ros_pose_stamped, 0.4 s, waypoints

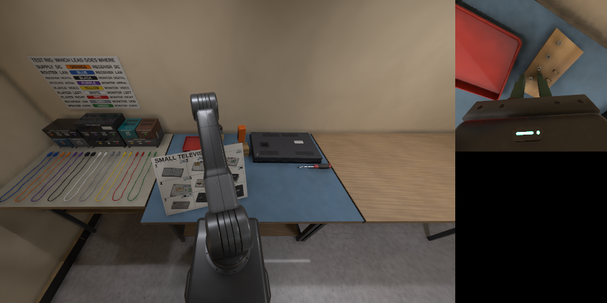R 750 94 27, 0 0 -100, 53 -85 0, 25. Base. Head 0 45. Camera -85 1 757, 71 0 -71, 0 -100 0
pose: {position: {x: 0.7498, y: 0.0936, z: 0.0268}, orientation: {x: 0.962, y: 0.275, z: -0.001, w: 0.001}}
gripper: {position: 0.0251}
base: {forward: 0.0000, left: 0.0000, turn_left: 0.000}
head: {pan: 0.001, tilt: 0.785}

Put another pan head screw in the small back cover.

pose: {position: {x: 0.7497, y: 0.0939, z: 0.0268}, orientation: {x: 0.962, y: 0.274, z: 0.004, w: -0.002}}
gripper: {position: 0.0001}
base: {forward: 0.0000, left: -0.0002, turn_left: 0.000}
